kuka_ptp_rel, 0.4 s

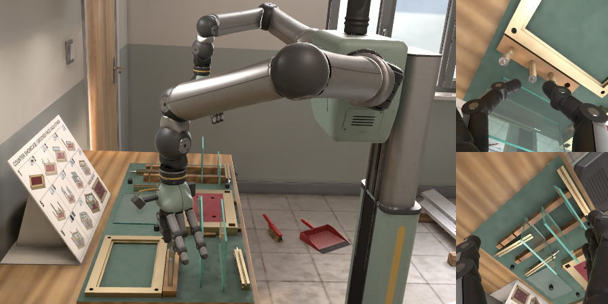R joints 130 64 -130 114 -81 14 -10, 458 -386 221, 0 0 -100, -82 57 0, 126, tips 0 -75 145, 23 74 147, 0 74 147, -23 74 147. L joints 109 52 -126 100 -68 8 -104, 520 345 114, 0 -1 -100, 50 -87 0, 25, tips 0 22 145, 23 -103 129, 0 -21 147, -23 -102 130. Torso joints 793. Base. Camera 479 1323 656, -7 -95 -32, -100 6 5

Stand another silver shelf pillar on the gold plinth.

R: PTP_REL {A1 0.07, A2 0.11, A3 0.00, A4 0.11, A5 -0.04, A6 -0.04, A7 0.02}
L: PTP_REL {A1 -3.74, A2 -0.66, A3 -0.46, A4 -1.57, A5 3.06, A6 -1.99, A7 -0.53}
L: GRIP(25.7)
